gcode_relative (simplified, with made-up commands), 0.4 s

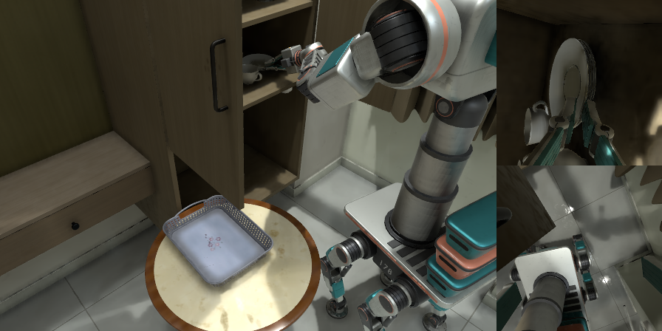R 330 -218 1110, 0 0 -100, 0 -100 0, 144. L 829 124 884, 87 22 -44, -42 -13 -90, 10. Camera -497 954 1588, 68 -37 -63, -48 -88 0

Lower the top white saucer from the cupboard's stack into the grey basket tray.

T1 G91 G1 X0.0 Y0.0 Z0.0 A0.0 B0.0 C0.0 S144.0
T2 G91 G1 X5.1 Y2.5 Z9.8 A-5.2 B6.9 C-4.0 S10.0
